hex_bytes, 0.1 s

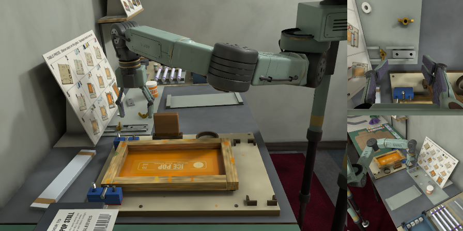R -147 382 867, 0 100 -1, 100 0 -8, 81. Base. Camera 454, -3 42 91, 100 7 0

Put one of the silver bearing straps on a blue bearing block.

8187F6840800800800524800800800
